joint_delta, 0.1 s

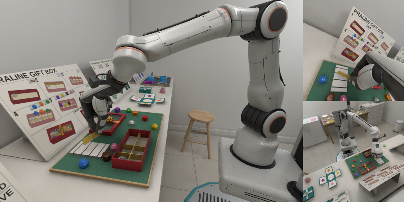R joints -36 14 97 -51 55 51, 621 307 82, 2 0 -100, 99 -16 1, 0, tips 21 60 175, 23 76 178, 9 64 89, -14 60 80, -31 60 73. Torso joints 323. Base. Camera 280 673 358, 34 -88 -33, -93 -37 3

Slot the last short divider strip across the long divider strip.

R473498497435595576500t504533485i507466482m500500500r499500500l501499500 B500500500
